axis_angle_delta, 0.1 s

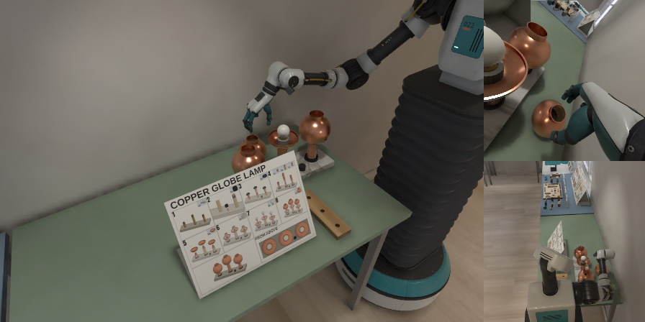R 558 -428 162, -1 1 -100, 100 -8 -1, 70, tips 15 4 124, 24 89 126, 6 89 125, -10 40 66, -21 39 59. Base. Camera 1137 466 857, -37 -68 -64, -86 51 -5

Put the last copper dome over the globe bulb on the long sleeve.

position: 2.1 -1.8 -3.2; rotation: -0.10 0.01 -0.99 6.5; gripper: 7.0; thumb: 0.0 0.0 0.0; index: 0.0 0.0 -0.1; middle: 0.0 0.0 0.0; ring: 0.0 0.0 0.0; little: 0.0 0.0 0.0
base: 0.0 0.0 0.0
